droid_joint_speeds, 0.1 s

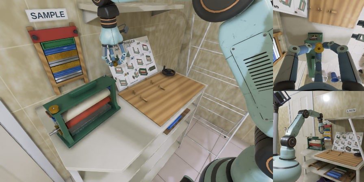R joints -10 27 63 -7 82 -149, 566 68 278, 3 -10 -99, -93 35 -7, 23, tips 0 -18 146, 18 10 146, -16 9 146. Torso joints 266. Base. Camera 102 371 524, 57 -56 -60, -68 -73 3

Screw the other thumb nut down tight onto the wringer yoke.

[-0.10, 0.54, -0.81, -0.04, 0.27, -0.86, 0.95, 0.000, 0.000, 0.000, 0.000, 0.000, 0.000, 0.000, 0.000, 0.000, 0.000, 0.000, 0.000, 0.00]
